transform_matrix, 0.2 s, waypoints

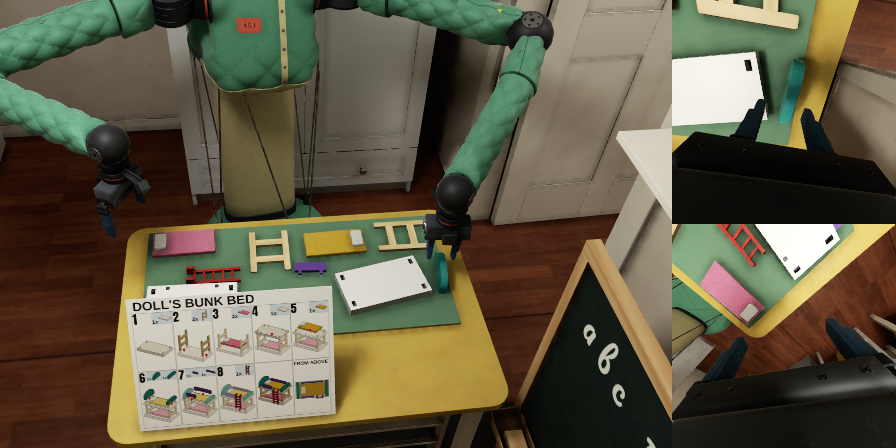R 630 -424 232, 0 0 -100, 81 -59 0, 110. L 802 319 100, 0 -1 -100, 24 97 -1, 50. Base. Camera 1832 -283 1360, -67 21 -71, 26 97 4
right matrix: 0.591 0.807 0.001 0.630 0.807 -0.591 0.001 -0.424 0.001 0.000 -1.000 0.232; gripper: 0.110
left matrix: -0.972 0.235 0.000 0.802 0.235 0.972 -0.006 0.319 -0.002 -0.006 -1.000 0.100; gripper: 0.050
base: 0.000 0.000 0.000

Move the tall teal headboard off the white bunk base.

right matrix: 0.591 0.806 0.001 0.630 0.806 -0.591 0.002 -0.424 0.002 0.000 -1.000 0.232
left matrix: -0.970 0.244 0.003 0.803 0.244 0.970 0.003 0.323 -0.002 0.004 -1.000 0.085
